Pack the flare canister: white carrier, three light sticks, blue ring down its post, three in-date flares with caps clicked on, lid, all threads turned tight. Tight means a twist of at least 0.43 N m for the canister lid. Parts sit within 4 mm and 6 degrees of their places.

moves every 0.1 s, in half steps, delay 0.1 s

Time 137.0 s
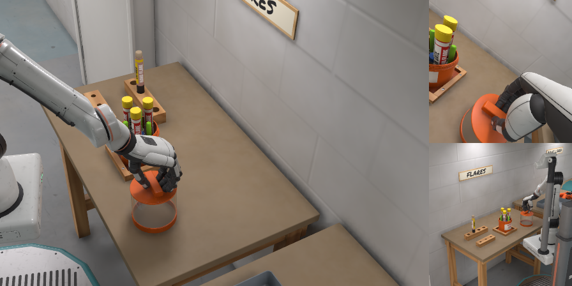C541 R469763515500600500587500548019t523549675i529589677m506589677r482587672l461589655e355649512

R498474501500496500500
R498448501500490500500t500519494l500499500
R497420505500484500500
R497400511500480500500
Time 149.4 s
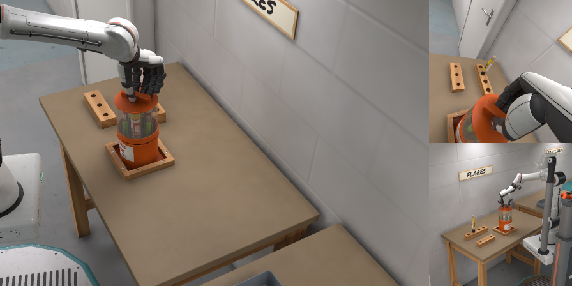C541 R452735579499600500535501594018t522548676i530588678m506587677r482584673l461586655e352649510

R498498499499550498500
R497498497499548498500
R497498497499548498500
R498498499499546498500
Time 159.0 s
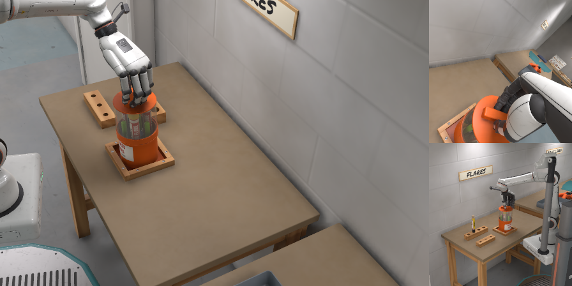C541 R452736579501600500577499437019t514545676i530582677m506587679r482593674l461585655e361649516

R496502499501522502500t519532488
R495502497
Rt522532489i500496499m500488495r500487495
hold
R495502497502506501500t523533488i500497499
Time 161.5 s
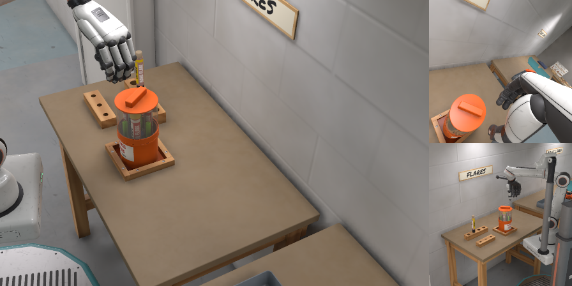C541 R439709570500600500583500444051t521531677i529602678m506603678r482603673l461606655e349650501

hold
hold
hold
hold
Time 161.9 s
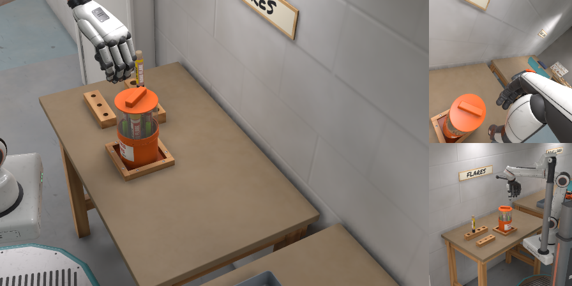C541 R439709570500600500583500444051t521531677i529602678m506603678r482603673l461606655e349650501

hold
hold
hold
hold
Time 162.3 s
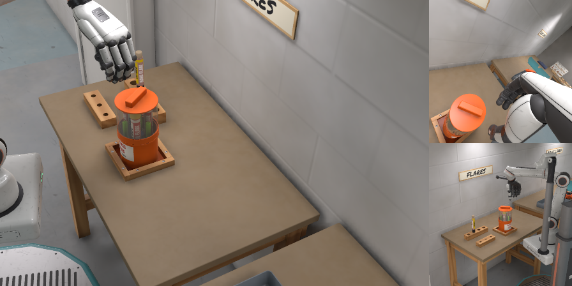C541 R439709570500600500583500444051t521531677i529602678m506603678r482603673l461606655e349650501

done
